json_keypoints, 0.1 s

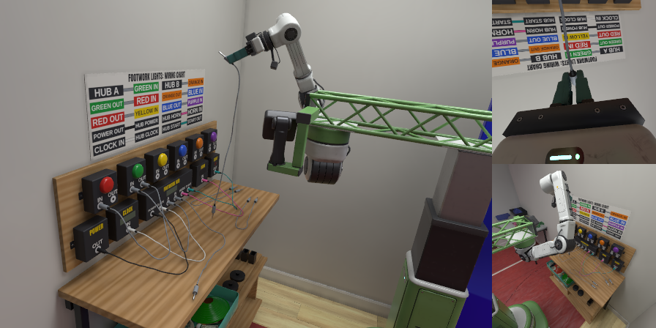R 717 -37 717, 83 24 -50, -27 96 0, 13. Base. Camera 210 1095 753, 32 -89 -33, -92 -37 9
{"arm": {"points": [617.0, -65.4, 776.9, 721.4, -52.7, 716.8, 712.3, -20.7, 716.9]}, "base": [0.0, 0.0, 0.000]}

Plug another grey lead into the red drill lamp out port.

{"arm": {"points": [616.9, -65.4, 776.9, 719.6, -46.5, 716.8, 714.0, -26.9, 716.9]}, "base": [-0.1, 0.0, 0.000]}
